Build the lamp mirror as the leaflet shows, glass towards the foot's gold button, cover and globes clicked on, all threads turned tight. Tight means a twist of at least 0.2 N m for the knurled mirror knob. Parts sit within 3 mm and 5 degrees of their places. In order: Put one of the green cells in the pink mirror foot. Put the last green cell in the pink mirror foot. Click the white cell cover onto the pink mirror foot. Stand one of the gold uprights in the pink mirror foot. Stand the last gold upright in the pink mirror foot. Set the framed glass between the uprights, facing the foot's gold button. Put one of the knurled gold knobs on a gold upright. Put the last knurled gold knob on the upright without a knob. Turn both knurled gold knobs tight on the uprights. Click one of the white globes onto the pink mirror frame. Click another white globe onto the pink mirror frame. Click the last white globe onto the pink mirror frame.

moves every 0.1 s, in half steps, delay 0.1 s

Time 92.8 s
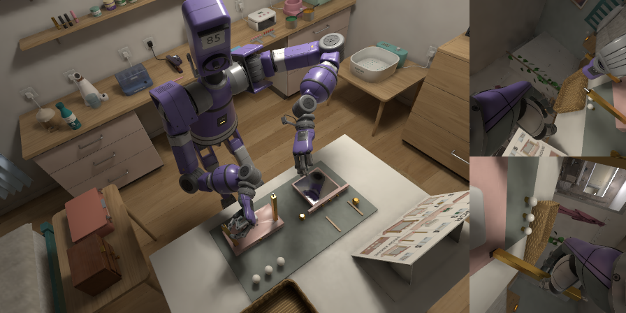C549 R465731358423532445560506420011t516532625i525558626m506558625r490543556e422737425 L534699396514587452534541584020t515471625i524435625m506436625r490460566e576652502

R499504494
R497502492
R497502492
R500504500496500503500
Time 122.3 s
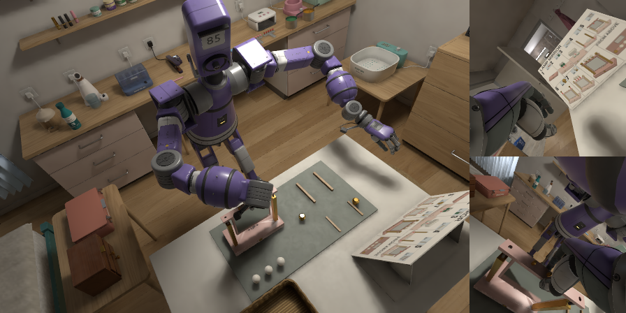C549 R484710373509600503451502587008t515531624i515563625m507545563r490543556e429659379 L629736440549583474454550573022t515472625i524435626m507435626r490460566e573675534

R500498500
hold
hold
hold
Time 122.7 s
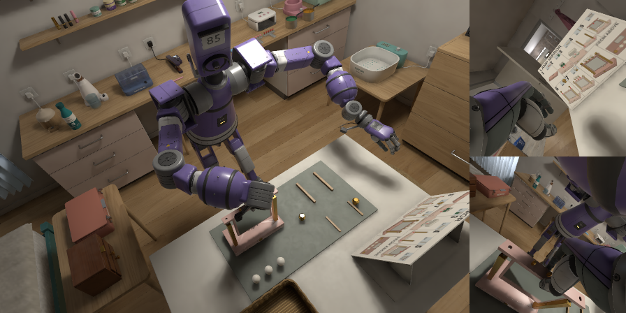C549 R484710373509600503451502587008t515531624i515563625m507545563r490543556e430659380 L629736440549583474454550573022t515472625i524435626m507435626r490460566e573675534

hold
R500502500
R500506500
R500508500
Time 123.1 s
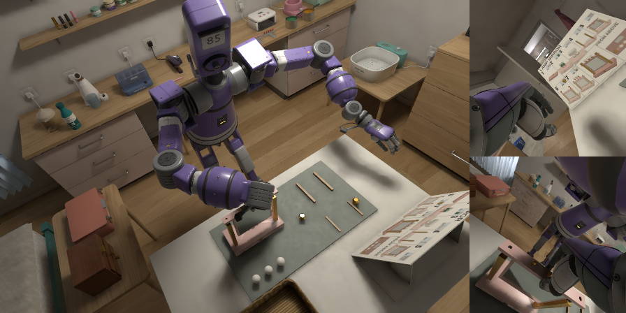C549 R484711373509600503451502587008t515531624i515563625m507545563r490543556e430659380 L629736440549583474454550573022t515472625i524435626m507435626r490460566e573675534

R500508500
R500510500
R498510500
R498510500
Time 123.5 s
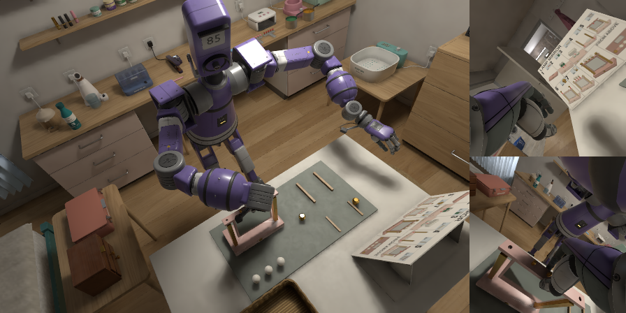C549 R484713373509600503451502587008t515531624i515563625m507545563r490543556e430661379 L629737440549583474454550573022t515472625i524435626m507435626r490460566e573675534

R500510500
R500510500
R500508500
R500504500
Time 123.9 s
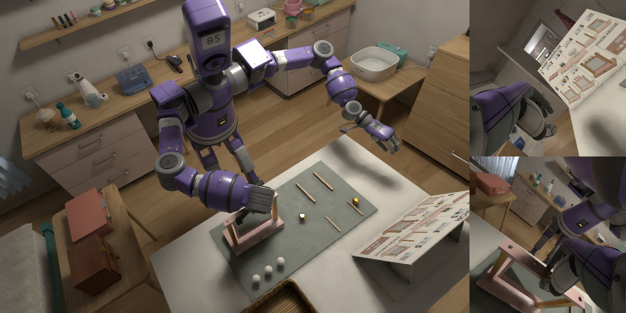C549 R484716373509600503451502587008t515531624i515563625m507545563r490542556e430662379 L629736440549583474454550573022t515472625i524435626m507435626r490460566e573675534

hold
R500498500
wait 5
R500500500t503524491i505474490
Rt501506498i501493498
Rt500499500i500501500
Rt500499500i500501500
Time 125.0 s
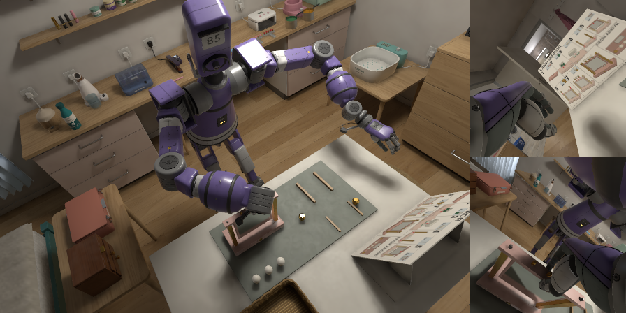C549 R484716373509600503451502587009t515530624i515564625m507545563r490543556e430662379 L629736440549583474454550573022t515472625i524435626m507435626r490460566e573675534

Rt500499500i500502500
Rt500498500i500502500
Rt500493500i500506500m500500502r500499502
Rt500492500i500507500m500499506r500499505
Rt500495500i500504500m500498507r500498506
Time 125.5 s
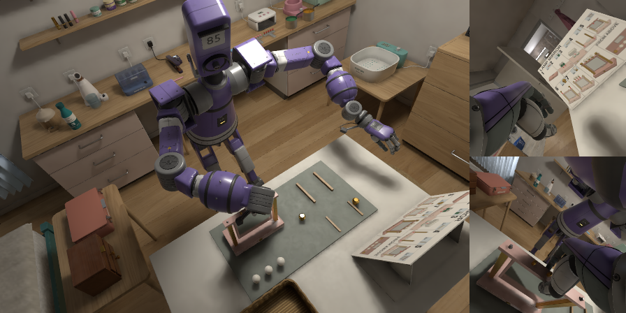C549 R484716373509600503451502587018t515525624i515570626m507545564r490542557e430662379 L629737440549583474454550573022t515472625i524435626m507435626r490460566e573675534

Rm499499507r500498506
Rm499500505r500499505
Rm500500502
R500492500m500501502
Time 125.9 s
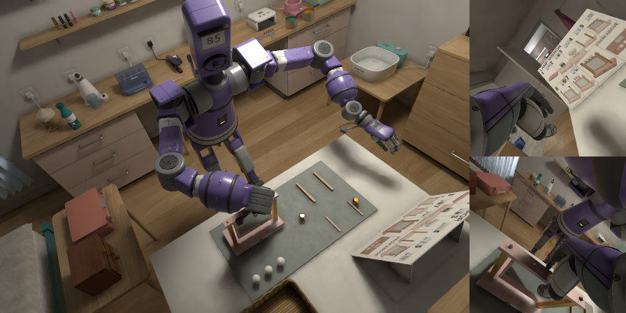C549 R484716373509600503451502587022t515521624i515573626m506543573r490540565e430662379 L629737440549583474454550573022t515472625i524435626m507435626r490460566e573675534

R500470500r500500501
R500450500e500468502
R500448500e501458504
R500460502e501468504
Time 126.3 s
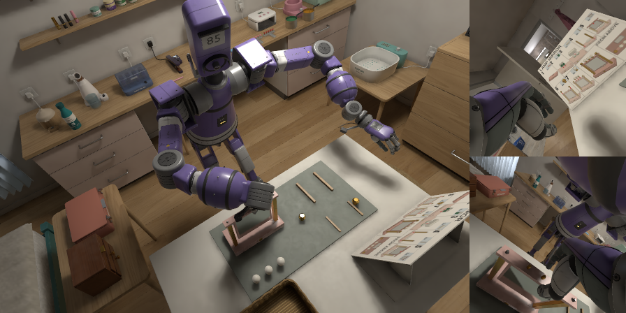C549 R484709373509600502451502587022t515521624i515573626m506544574r490540566e430659380 L629736440549583474454550573022t515472625i524435626m507435626r490460566e573675534

R500478500
hold
hold
hold
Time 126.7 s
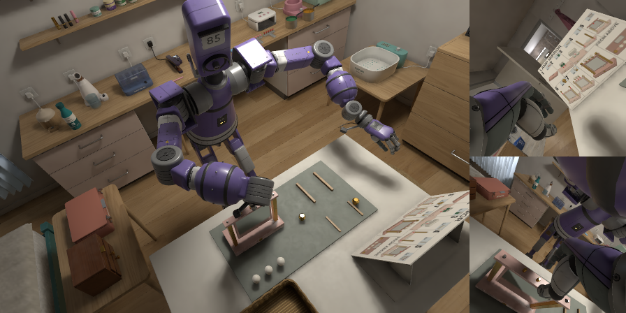C549 R484705373509600503451502587022t515521624i515573626m506544574r490540566e430655380 L629737440549583474454550573022t515472625i524435626m507435626r490460566e573675534

hold
Rt500495501i501506501m500500507
Rt500484502i502517502m499507527
Rt500474500i505526500m498531545
Rt500473497i505523497m500555540
Ri503515497m501546522
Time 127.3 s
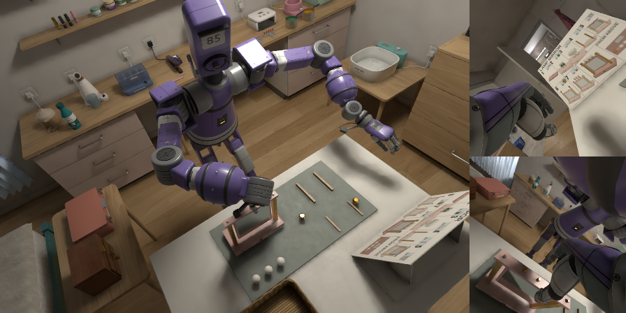C549 R484705373509600503451502587051t515506626i518591628m505552604r490540566e430655380 L629736440549583474454550573022t515472625i524435626m507435626r490460566e573675534

Ri504506498m502531504
Rm501515500
hold
Ri501501500m500503500
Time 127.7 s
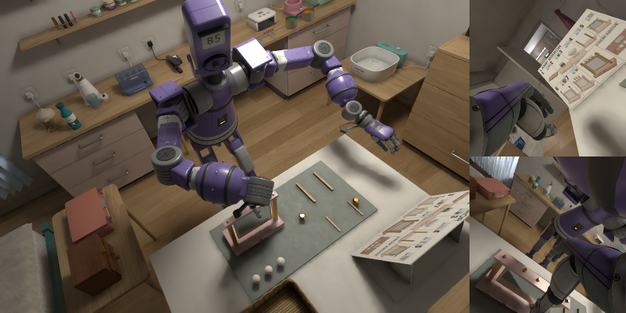C549 R484705373509600503451502587096t515488623i523605624m506603626r490540566e430655380 L629736440549583474454550573022t515472625i524435626m507435626r490460566e573675534

hold
hold
hold
hold
hold
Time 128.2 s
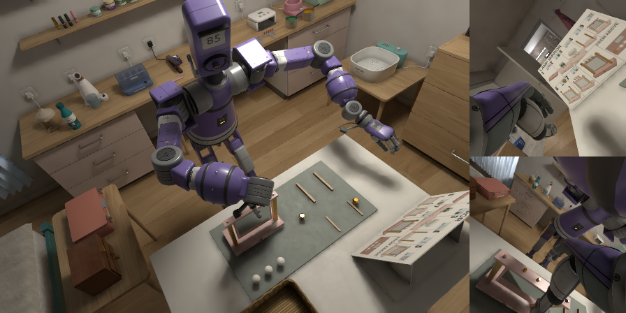C549 R484705373509600503451502587096t515488623i524606624m506606626r490540566e430655380 L629736440549583474454550573022t515472625i524435626m507435626r490460566e573675534

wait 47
R498498500500502500500 L495500497t500499500
R489492494497510496500 L477504483500502502500t500505500i500495500m500495500
R479484483493518495500 L452508467501504504500t500511500i500489500m500489500
R467476473490524491500 L429510453501506508500t500512500i500488500m500488500
R460472468489530492500 L416514445502508510500
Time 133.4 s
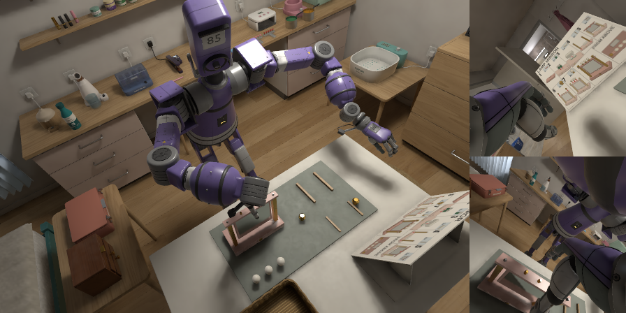C549 R482704371511599500457505590096t515488623i524606624m506606626r490540566e426654380 L624737436547584473454550574031t515476625i524430626m507430626r490460566e573676533

R458468464489532492500 L410514444502510510500
R456470465489532492500e436484506 L408516448504510510500e508510462
R455468463489532492500e437482508 L409516450506508509500e507508458
R453468461489532492500e441488510 L409514450506508511500e506510452
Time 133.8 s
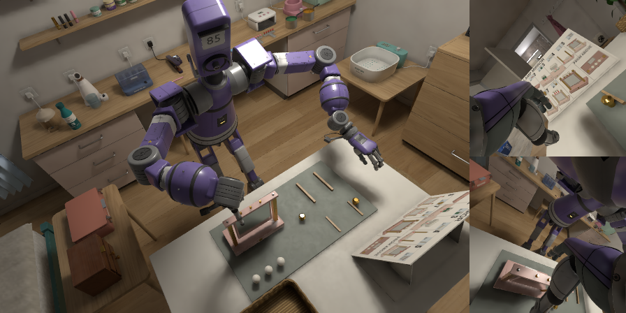C549 R474697363516598488479515597096t515488623i524606624m506606626r490540566e412651380 L605741425539587472456545578047t515484625i524422626m507422626r490460566e575678526

R453468459489534492500e443492511 L405516451506510513500
R452470457489534492500e449492510 L403516451508510513500
R450468457489532494500 L407512452510510513500
R450468454489532494500 L407510452510510513500
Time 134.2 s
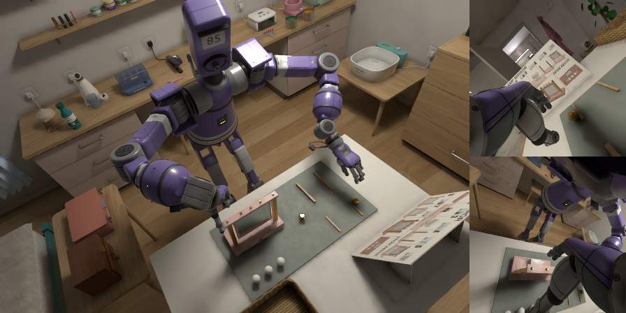C549 R463690354517595475505524597096t515488623i524606624m506606626r490540566e400649383 L584744414530592474458537583047t515484625i524422626m507422626r490460566e576681516

R448468452489534494500 L405510451510510514500
R447466450489534494500 L404510449512510514500e494508424
R447466448489532494500 L408508448514510514500e488504417
R444464444487532494500 L408508446516510514500e484502415
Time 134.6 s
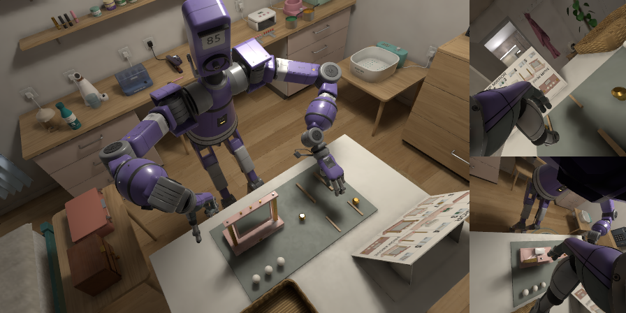C549 R452683344514592464529531590096t515488623i524606624m506606626r490540566e391649385 L563747404519596480461526588047t515484625i524422626m507422626r490460566e575684502

R444464442489532494500 L410506444517508515500e478502412
R444462440489534492500 L410508444517508515500e471502411
R441462439489534492500 L416514445517510515500e466504414
R444462440489530492500 L429520451516510514500e465506425
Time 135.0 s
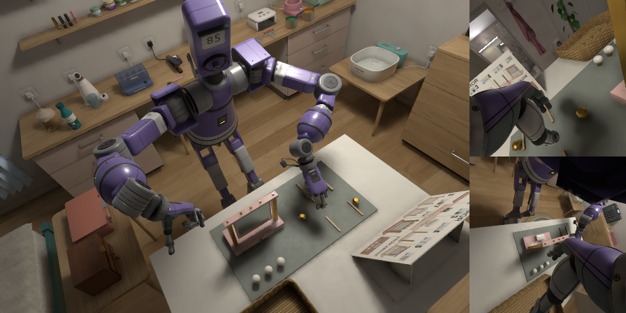C549 R440675331509588454552536578096t515488623i524606624m506606626r490540566e387647388 L544748393507599491465511593047t515484625i524422626m507422626r490460566e570684483

R458468452491524493500 L456528469511506508500e474510452
R472474466493518495500 L479532485505502505500
R487486484495510497500 L495522497
R495496495 L500508500500500500500
